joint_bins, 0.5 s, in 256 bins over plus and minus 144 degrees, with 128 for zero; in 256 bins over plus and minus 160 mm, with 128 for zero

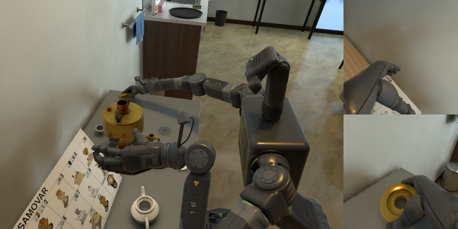R joints 79 47 -96 28 111 -15 47, 714 -581 32, 59 35 -73, 51 -86 0, 91, tips 17 -11 122, 22 109 123, 3 80 125, -12 87 122, -27 87 110. L joints 66 46 -8 135 41 -97 117, 491 242 465, 73 -64 -24, -66 -75 -1, 96, tips 15 12 123, 21 -106 124, 4 -106 125, -13 -107 122, -28 -104 102. Torso joints 196. Base. Camera 317 711 921, 6 -80 -60, -99 -12 6

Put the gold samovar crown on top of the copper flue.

133 131 121 134 122 128 138 206 128 127 128 128 128 128 129 127 128 128 128 128 128 128 128 128 128 128 128 128 128 128 255 128 128 128 128 128 128 128 128 128 128 128 128 128 128 128 128 128 128 128
